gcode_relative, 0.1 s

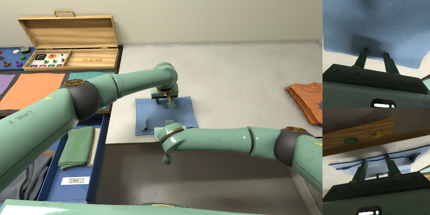R 424 -11 818, 55 6 -83, -12 99 -1, 52. L 574 13 821, 21 2 -98, -12 99 -1, 46. Base. Head 3 54. Camera 127 3 1394, 58 3 -81, 5 -100 0

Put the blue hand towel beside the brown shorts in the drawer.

T1 G91 G1 X0.0 Y0.0 Z0.0 A0.1 B0.2 C0.0 S46.0
T2 G91 G1 X0.2 Y-0.1 Z-0.8 A0.0 B0.4 C0.0 S41.1
